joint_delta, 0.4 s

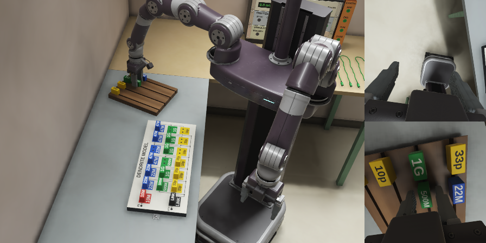R joints 89 79 5 72 1 24 -9, 70 -644 45, 1 1 -100, -99 -16 -1, 38. L joints 7 41 17 86 0 37 -7, 503 241 249, 0 0 -100, 0 -100 0, 94. Torso joints 830. Base. Camera 1270 464 1270, -61 -42 -67, -60 80 4

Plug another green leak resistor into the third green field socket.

R499500500500499499502462 B500500500
